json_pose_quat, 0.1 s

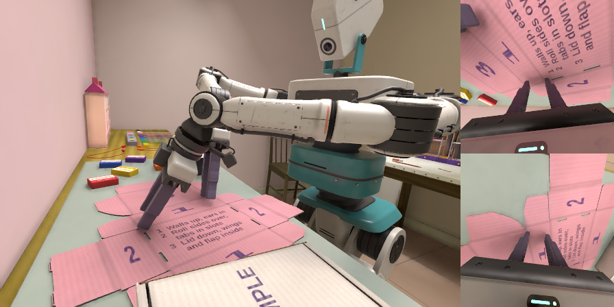R 469 -82 833, 20 22 -95, 20 94 26, 41. L 642 -36 834, 36 -35 -86, 35 91 -23, 41. Base. Camera 767 433 1072, -56 -80 -21, -82 56 6
{"right": {"position": [0.469, -0.082, 0.833], "rotation": [0.087, 0.112, 0.982, 0.123], "gripper": 0.041}, "left": {"position": [0.642, -0.036, 0.834], "rotation": [0.210, 0.147, 0.954, -0.153], "gripper": 0.041}, "base": [0.000, 0.000, 0.000]}

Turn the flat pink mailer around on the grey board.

{"right": {"position": [0.475, -0.110, 0.824], "rotation": [0.092, 0.080, 0.985, 0.123], "gripper": 0.042}, "left": {"position": [0.631, -0.030, 0.826], "rotation": [0.198, 0.116, 0.962, -0.145], "gripper": 0.042}}
